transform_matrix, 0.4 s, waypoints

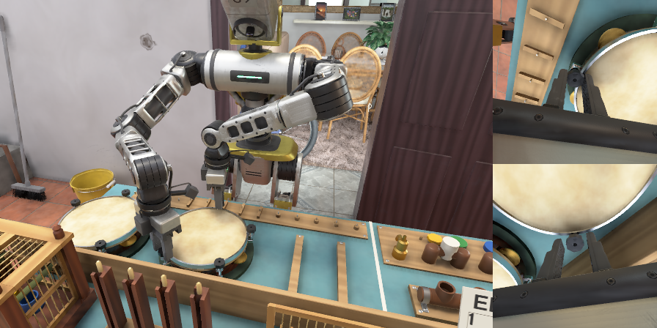R 534 -102 879, 0 0 -100, 50 87 0, 33. L 322 -34 880, 0 0 -100, 98 18 0, 22. Base. Camera 998 214 1398, -85 -21 -48, -25 97 0
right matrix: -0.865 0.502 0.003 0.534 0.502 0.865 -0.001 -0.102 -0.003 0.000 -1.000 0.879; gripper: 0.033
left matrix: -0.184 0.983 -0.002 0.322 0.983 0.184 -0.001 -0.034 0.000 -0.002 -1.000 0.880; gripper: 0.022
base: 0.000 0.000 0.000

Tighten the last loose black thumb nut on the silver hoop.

right matrix: -0.914 -0.406 0.001 0.534 -0.406 0.914 -0.002 -0.101 0.000 -0.002 -1.000 0.879
left matrix: 0.689 0.725 -0.002 0.323 0.725 -0.689 0.001 -0.034 0.000 -0.002 -1.000 0.880; gripper: 0.000
